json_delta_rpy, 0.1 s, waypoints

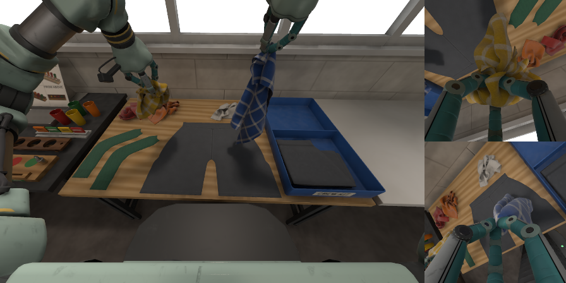R 525 -141 1319, 50 4 -87, -82 -30 -48, 0, tips 0 -6 148, 10 6 148, -4 3 148. L 546 204 1200, 37 0 -93, 0 100 0, 11, tips 0 12 145, 12 -6 145, -13 -7 145. Base. Head 0 49. Camera 105 0 1429, 66 0 -75, 0 -100 0

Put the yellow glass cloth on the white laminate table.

{"right": {"position": {"x": 0.0, "y": -1.9, "z": -0.1}, "grip": 0.23, "thumb": {"thumb_x": 0.0, "thumb_y": 24.7, "thumb_z": -16.4}, "index": {"index_x": -31.4, "index_y": -18.6, "index_z": -24.5}, "middle": {"middle_x": 30.4, "middle_y": -18.0, "middle_z": -25.9}}, "left": {"position": {"x": 0.0, "y": -1.4, "z": 0.4}, "rotation": {"roll": 0.0, "pitch": -0.1, "yaw": 0.0}, "grip": 0.00, "thumb": {"thumb_x": 0.0, "thumb_y": -18.3, "thumb_z": -10.7}, "index": {"index_x": -23.8, "index_y": 13.0, "index_z": -17.7}, "middle": {"middle_x": 23.2, "middle_y": 13.5, "middle_z": -16.8}}, "base": {"forward": -15.6, "left": -164.6, "turn_left": 0.0}, "head": {"pan": 0.5, "tilt": -0.1}}
